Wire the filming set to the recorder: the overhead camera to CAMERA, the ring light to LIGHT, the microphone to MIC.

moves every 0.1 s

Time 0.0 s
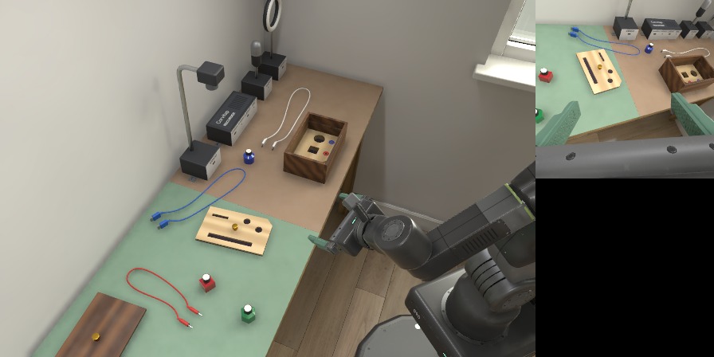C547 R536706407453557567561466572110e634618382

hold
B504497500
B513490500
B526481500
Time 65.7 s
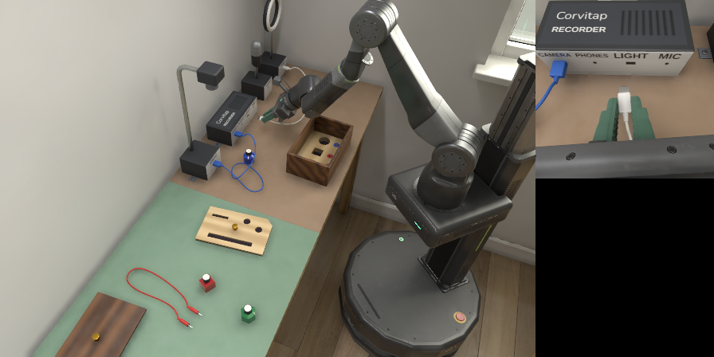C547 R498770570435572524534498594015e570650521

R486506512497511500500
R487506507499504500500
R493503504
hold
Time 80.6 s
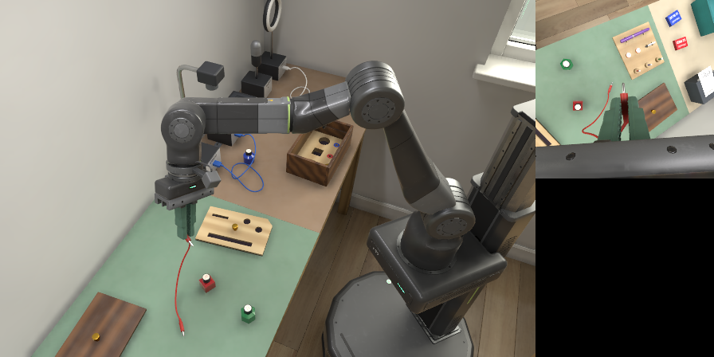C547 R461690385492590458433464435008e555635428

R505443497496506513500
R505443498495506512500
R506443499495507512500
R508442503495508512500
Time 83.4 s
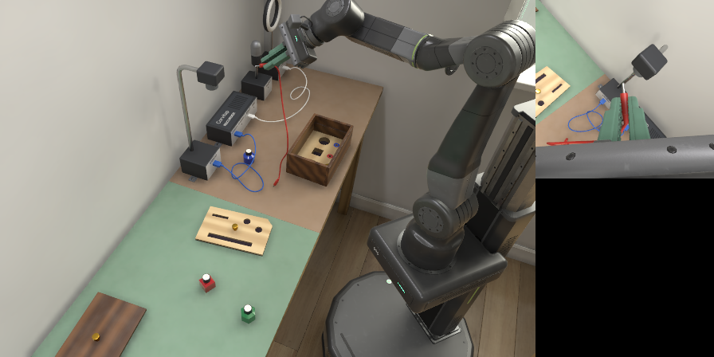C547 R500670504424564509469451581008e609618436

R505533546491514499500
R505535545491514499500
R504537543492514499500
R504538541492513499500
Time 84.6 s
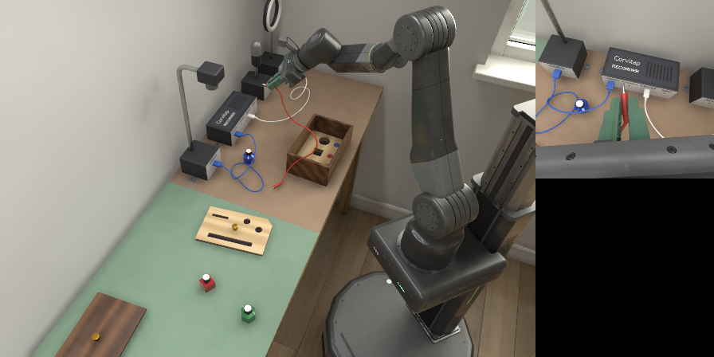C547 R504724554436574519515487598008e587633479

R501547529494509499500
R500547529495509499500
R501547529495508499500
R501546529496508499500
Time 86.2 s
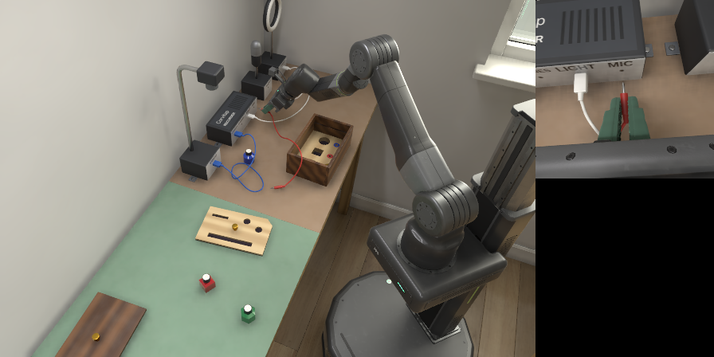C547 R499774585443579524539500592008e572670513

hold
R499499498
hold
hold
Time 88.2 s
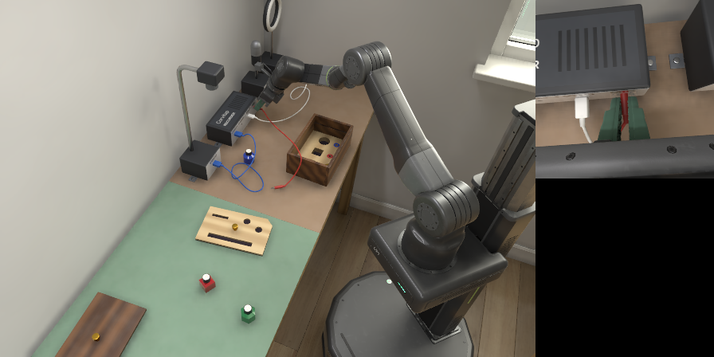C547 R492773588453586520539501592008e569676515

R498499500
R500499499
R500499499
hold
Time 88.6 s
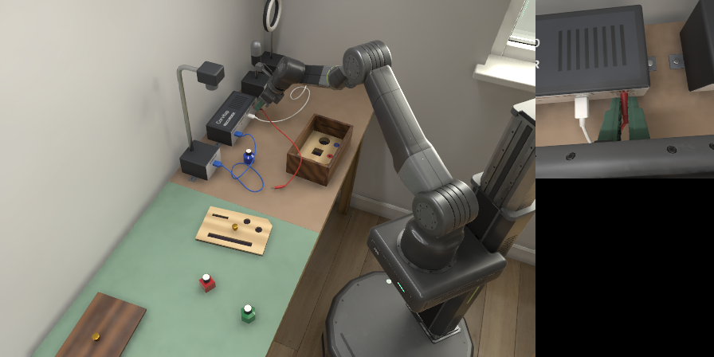C547 R492773588451585520540500592008e569675514

R500499499
hold
hold
R500499499500500500526
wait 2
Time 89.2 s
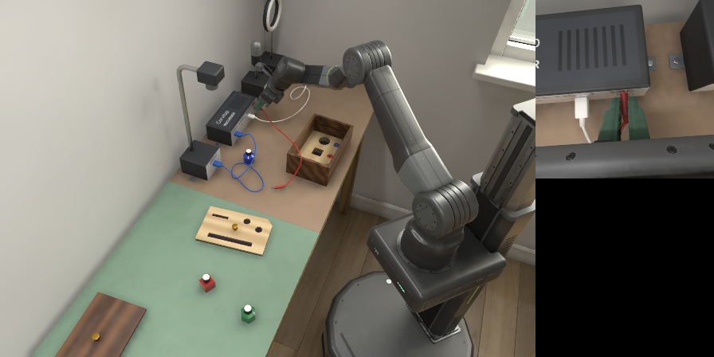C547 R492773588452585520540501592008e569675514

hold
hold
hold
R503495497
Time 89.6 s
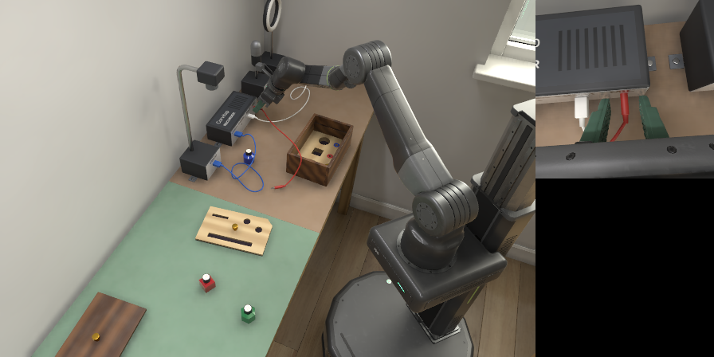C547 R492773588451585520539501592034e569675514

R507487495
R511476488500500502500
R514469478499500505500
R513467467498500508500
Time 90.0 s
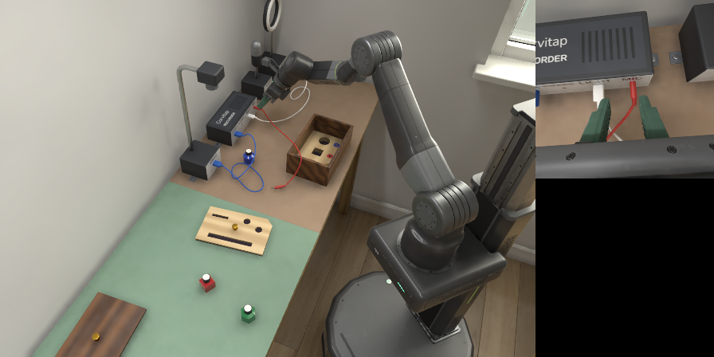C547 R497762581447583520539503592034e573665510

R510470459497500509500
R507476452497500509500
R506482449498500509500
R506488448499501508500
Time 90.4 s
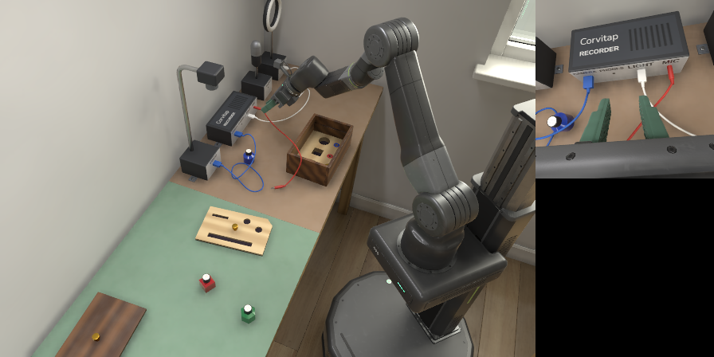C547 R500753561436575517539512591034e577650497

R507492448500502506500
R508495448501502504500
R508497449502502502500
R508500449503501500500
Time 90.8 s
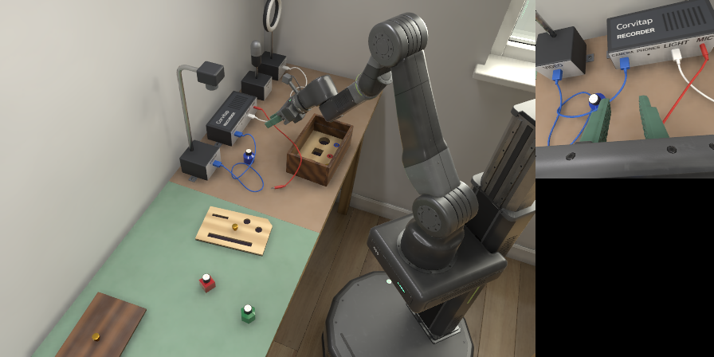C547 R504751539433571520541512591034e576639483

R509501449504500498500
R509503448504499496500
R510505448504498495500
R510510448503497494500
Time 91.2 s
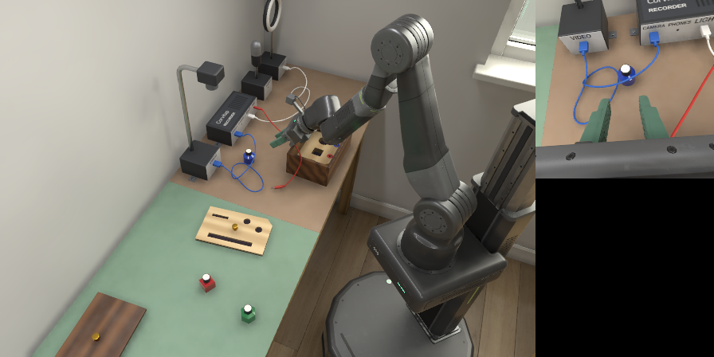C547 R508753517436574523539505592034e574633467

R509514448502495493500
R509520451500495492500
R508526457499495491500
R506527469499496492500
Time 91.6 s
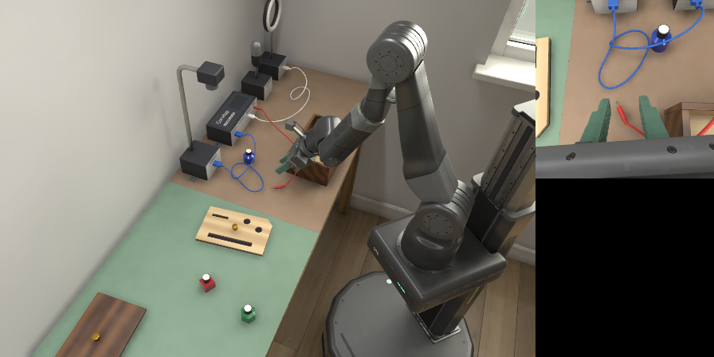C547 R512762498444581519532500595034e569631457

R503522484499498496500
R502514494
R501506498
R501501499
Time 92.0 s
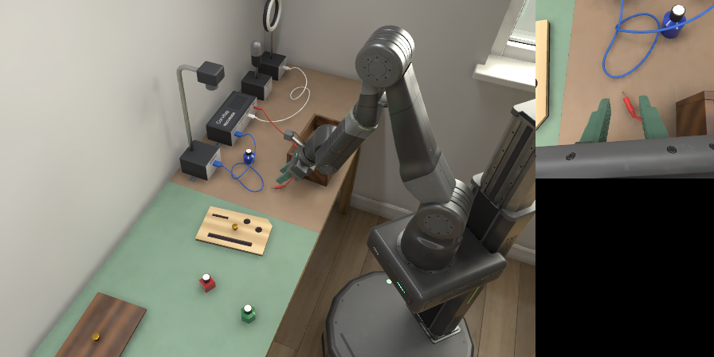C547 R512767495445582518532500595034e564634457

hold
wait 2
R498506500500499500500
R497513501
R496518501500499500500
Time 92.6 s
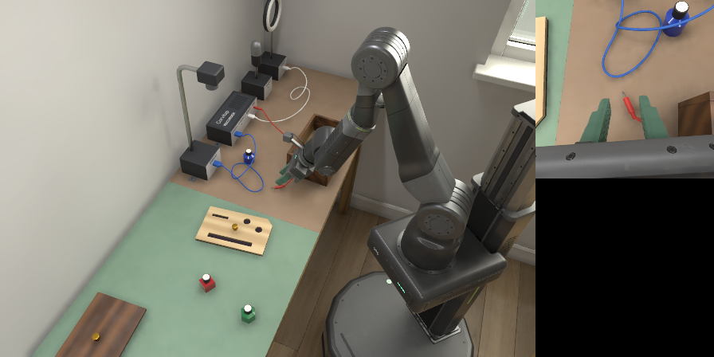C547 R511770496445582517531500595034e561636459

R497519500500498500500
R499516499
R501512500
R501510499
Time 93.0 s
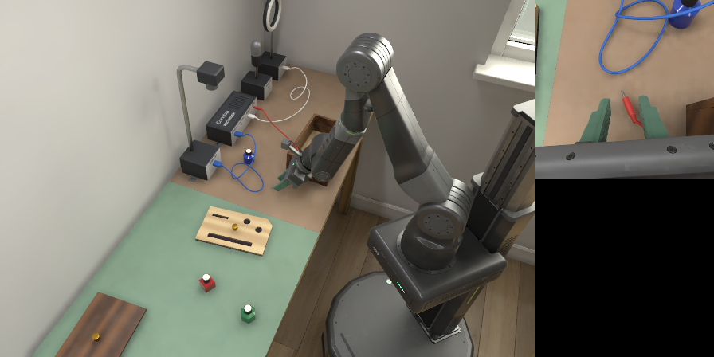C547 R510778496445582516529500596034e554642462

R500509499
R500507499
R501505500
hold
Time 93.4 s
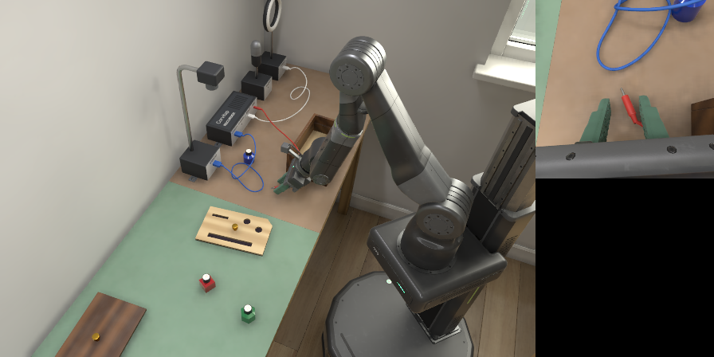C547 R510781496445582516529500596034e552644464

hold
hold
R500500499500500500497
R500500499500500500496
hold
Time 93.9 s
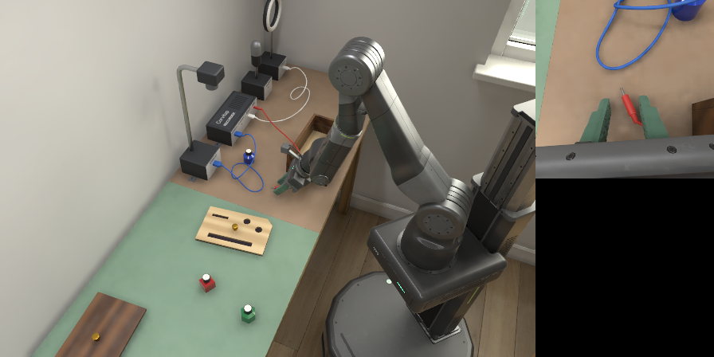C547 R510781496445582516529500596030e551645464

hold
R501499500500500500497
hold
R501499499500500500497
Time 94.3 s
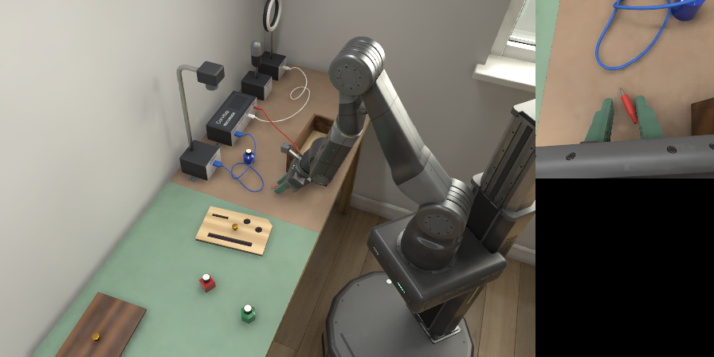C547 R510781496445582516529500596024e551644464

hold
R500499499500500500497
hold
R501499500501500501497
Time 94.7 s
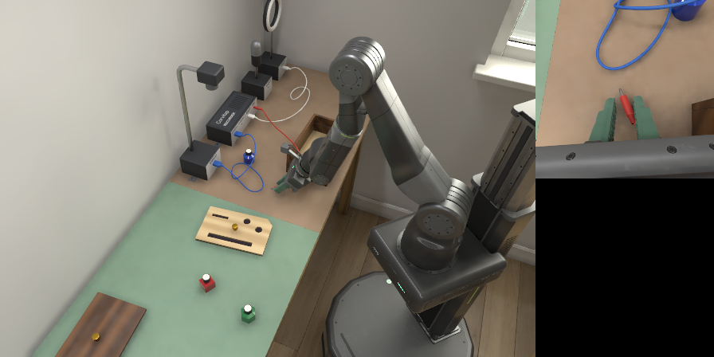C547 R510781496445582516529500596018e551644464

hold
R501500499500500500497
hold
R500500499500500500497
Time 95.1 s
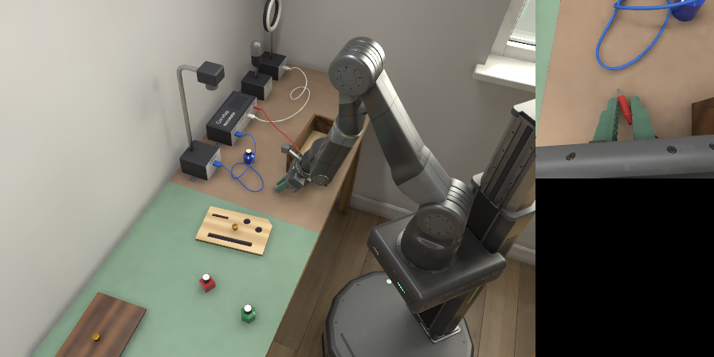C547 R510781496445582517529500596012e551644464

hold
R501499500500500500497
R501499500
hold
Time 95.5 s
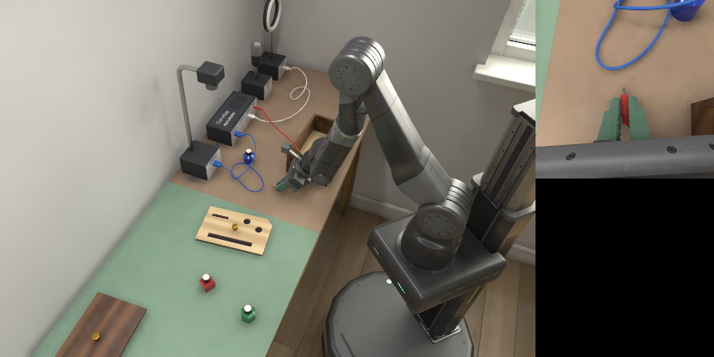C547 R510781496445582517529500596009e551644464

R500500499500500500497
R500501499
R501504499
R501506499
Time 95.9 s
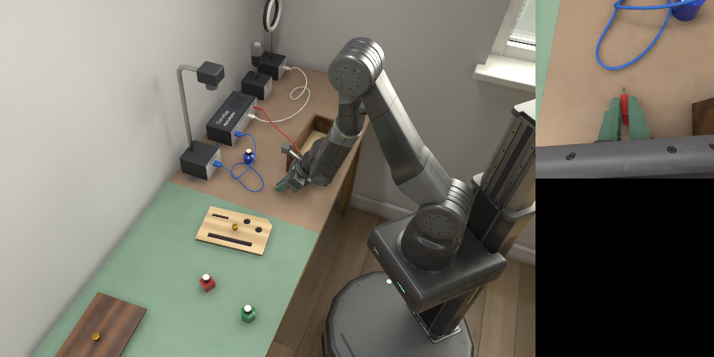C547 R510782496445582517529500596008e551645464

hold
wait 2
R500501499
R499493499
R497481498500500500500
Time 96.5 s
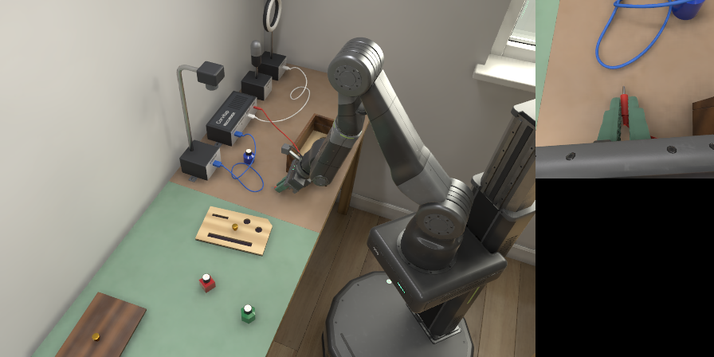C547 R510781496445582517529500596008e551644464

R492465501502500505500
R486454506503499509500
R480451512504498511500
R477451517504499512500
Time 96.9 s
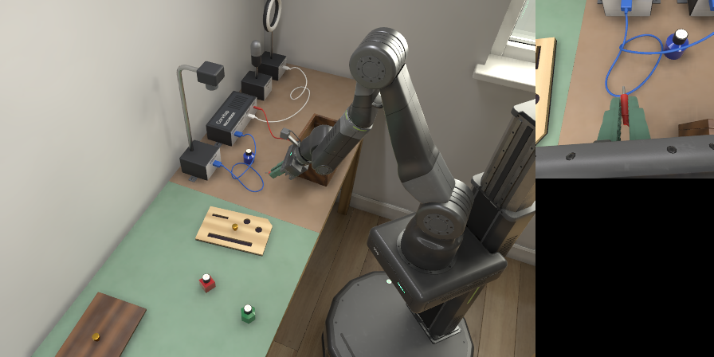C547 R504764498436575519528499596008e562635459

R477454524504500512500
R480459532503501511500
R487469542502502509500
R495478549502503507500
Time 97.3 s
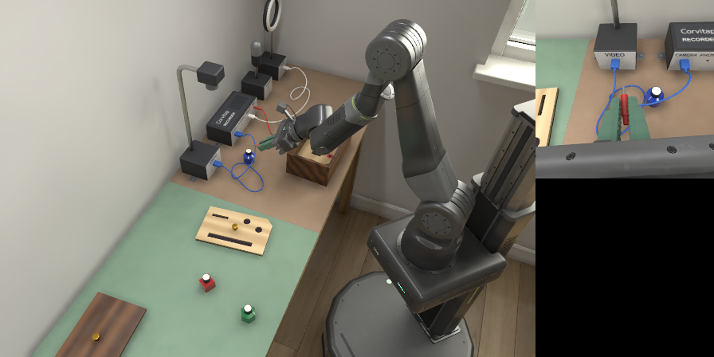C547 R496747512426563523529500596008e570632462

R502486553501504506500
R506492554500505505500
R510497554499505503500
R512501553499504502500
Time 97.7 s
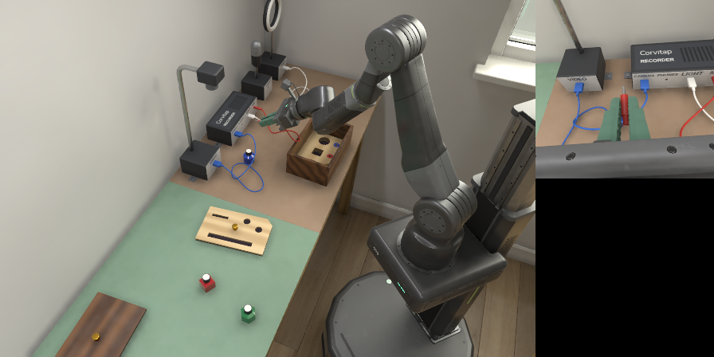C547 R497743535424559527535502594008e572636474

R513502553499503502500
R513502553499503502500
R512502553
R512502553500501501500
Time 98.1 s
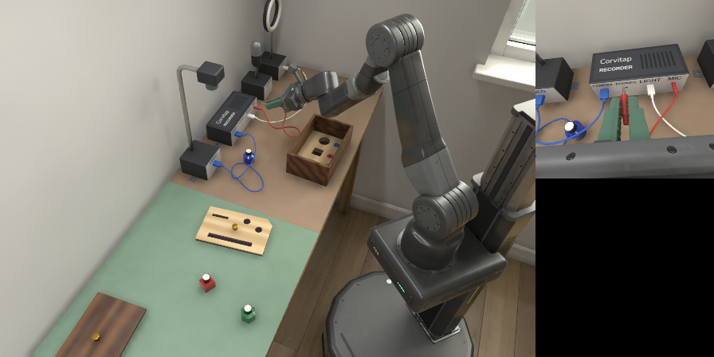C547 R502745559424557529539504592008e576643488

R513504552500501501500
R513506552501501500500
R513509552501501499500
R513512551
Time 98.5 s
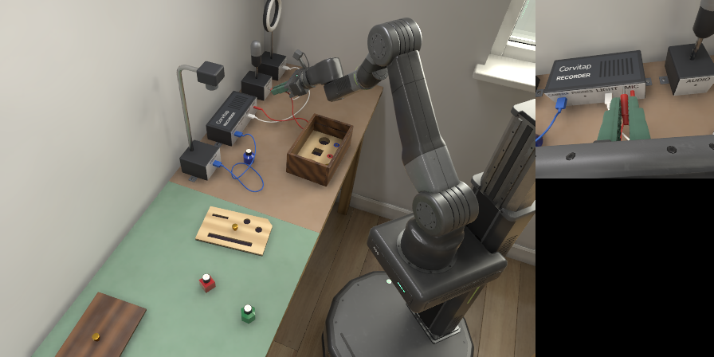C547 R508747582424558530539504592008e580653503

R513518549501501498500
R513523546501500497500
R512530542500500497500
R511535538500500497500
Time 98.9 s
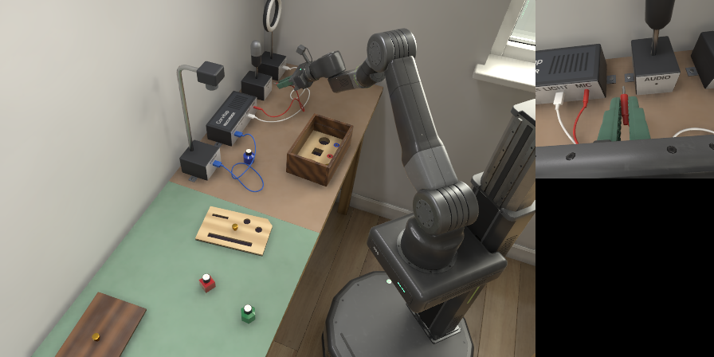C547 R513758602426560530540502592008e584668517

R506536533
R501533529501500498500
R494524519
R490514510
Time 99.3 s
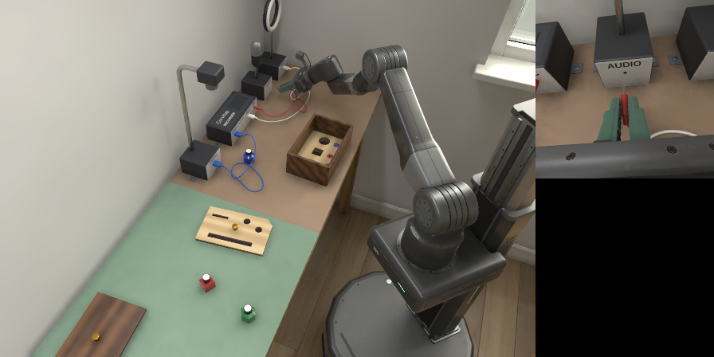C547 R514772615428563530539501592008e584686526

R492506503501500500500
hold
hold
R500499499
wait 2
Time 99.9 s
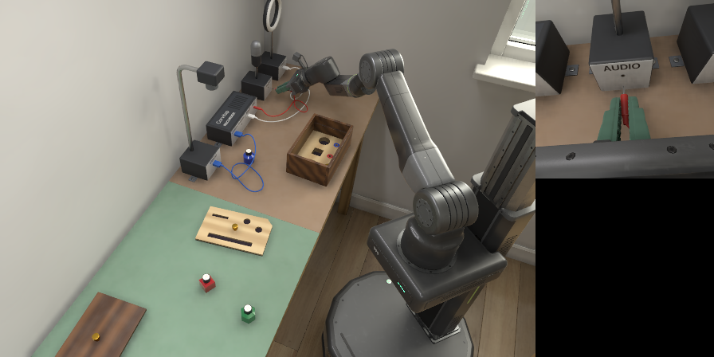C547 R512774616428562531539500592008e583689527

R494499501
R489499504
R488499504
R492498503
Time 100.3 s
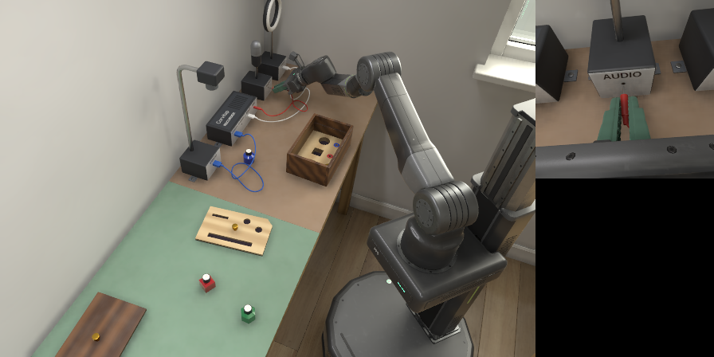C547 R508774618428562531539500592008e581691527

R493498502
R493499502
R492499502
R492499502
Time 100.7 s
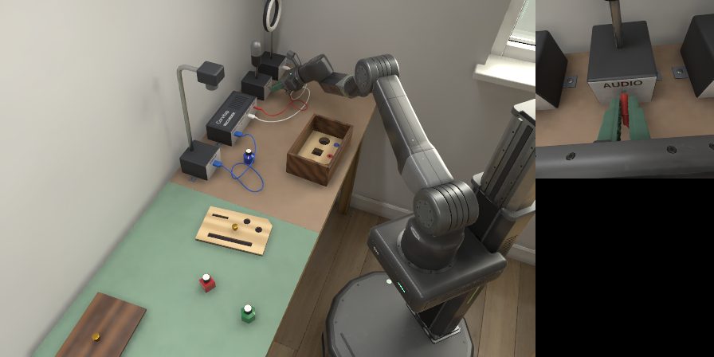C547 R506773619428563530539500592008e581694528

R491499503
R490499504
R491499503
hold
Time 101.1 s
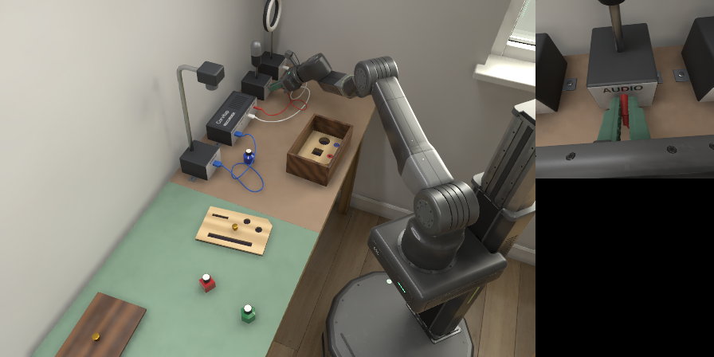C547 R505773619428563530539501592008e580695528

R496499500
R499499499
R500499499
R501499498
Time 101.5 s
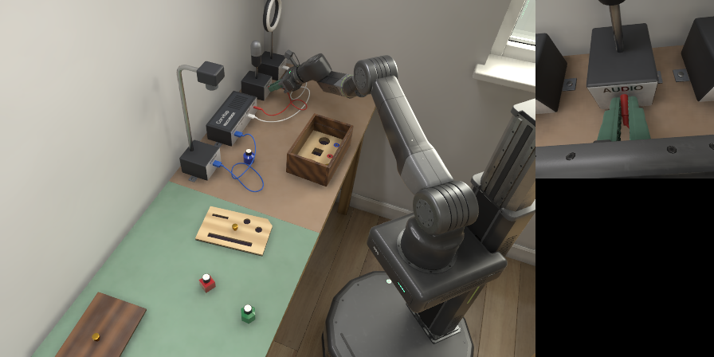C547 R505773619428563530539500592008e580694528

hold
hold
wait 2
R501499498500500500526
hold
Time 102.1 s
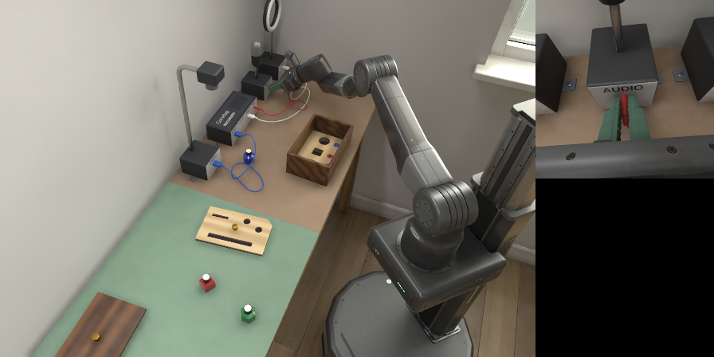C547 R505774619428562531540500592008e580694528

hold
hold
hold
hold
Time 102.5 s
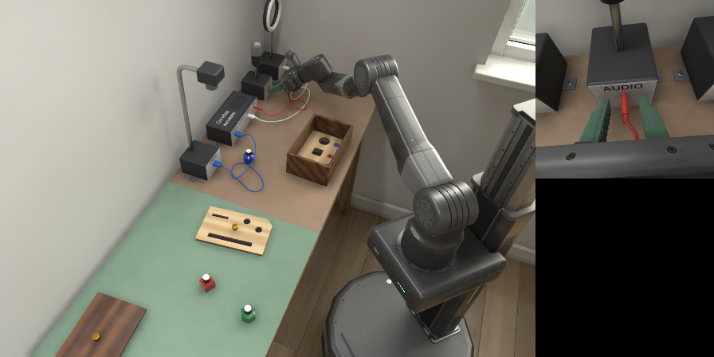C547 R505773619428562531540500592034e580694528

R503496498500500500526
R509491495
R517483491
R524476488
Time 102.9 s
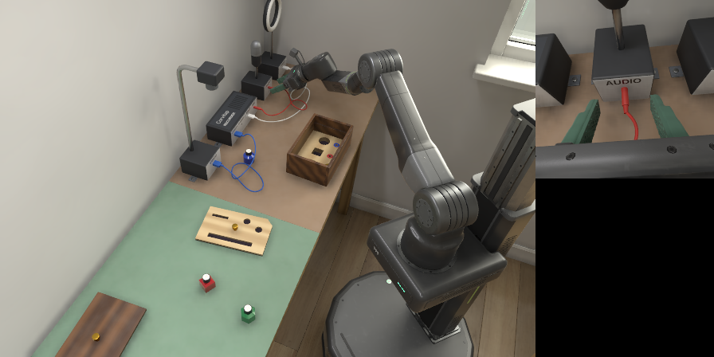C547 R510769617428562531540500592060e582688526

R528471487
R529469486
R528470486
R527471487
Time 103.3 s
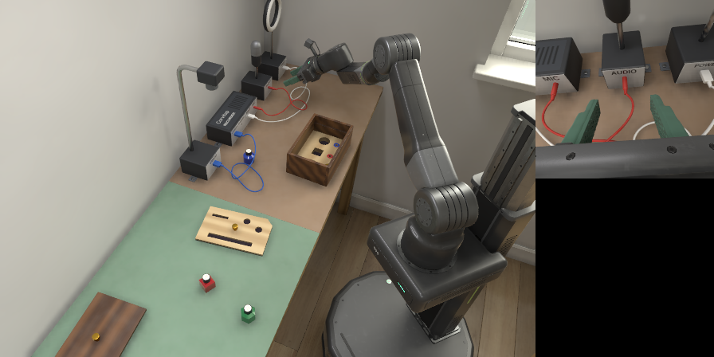C547 R523756612428562531540500592060e589673521

R522476489
R516482492
R508490495
R503495497
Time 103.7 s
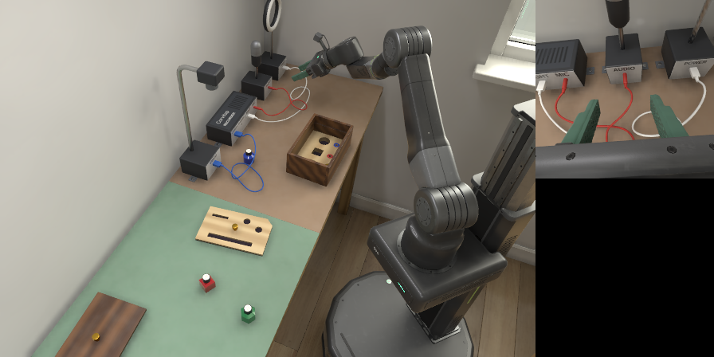C547 R529749609428562531540500592060e594665517

hold
hold
hold
hold
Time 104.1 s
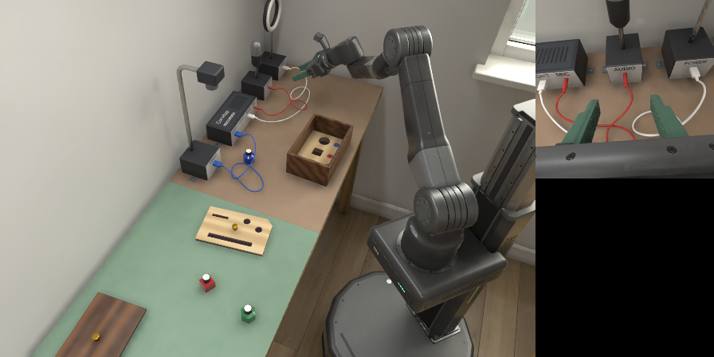C547 R529749609428562531540500592060e594665517

hold
hold
hold
hold
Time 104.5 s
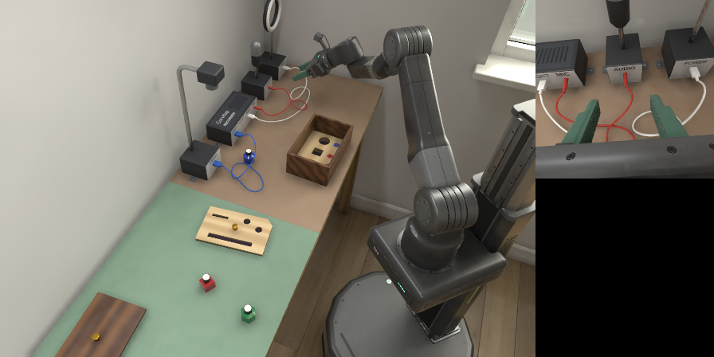C547 R529749609428562531540500592060e594665517

done
